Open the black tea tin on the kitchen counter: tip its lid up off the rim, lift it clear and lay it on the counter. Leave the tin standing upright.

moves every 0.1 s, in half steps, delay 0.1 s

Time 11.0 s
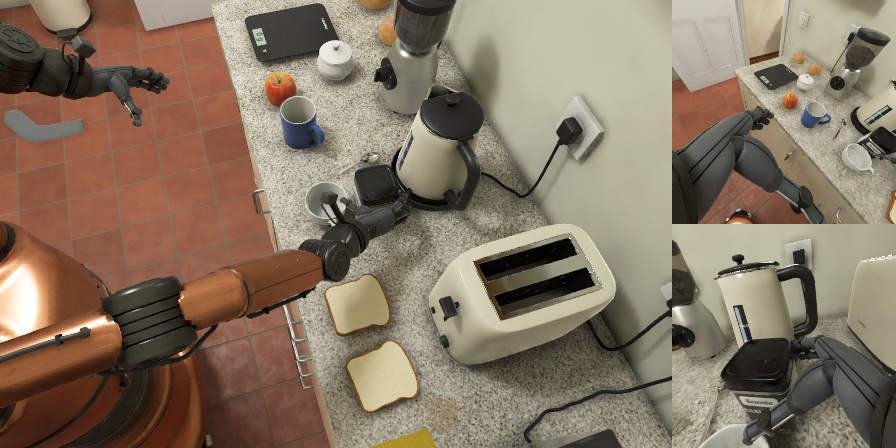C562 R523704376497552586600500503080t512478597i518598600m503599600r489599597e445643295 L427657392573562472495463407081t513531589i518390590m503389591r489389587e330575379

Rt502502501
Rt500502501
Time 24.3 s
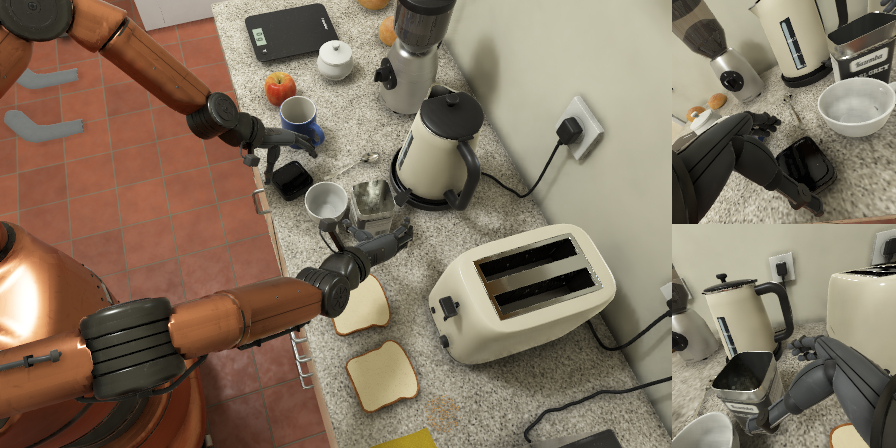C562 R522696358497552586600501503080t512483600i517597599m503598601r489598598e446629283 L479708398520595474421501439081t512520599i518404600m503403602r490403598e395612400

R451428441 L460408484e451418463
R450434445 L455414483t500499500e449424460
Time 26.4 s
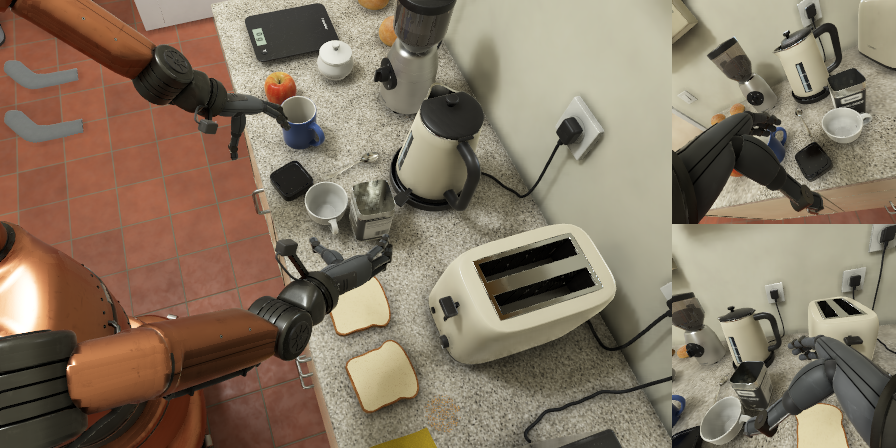C562 R508675339497552586600501503080t513481599i517598599m503598600r489599597e435602268 L467681393520595474421500439081t513517600i518404600m503403601r490403598e379587388

done
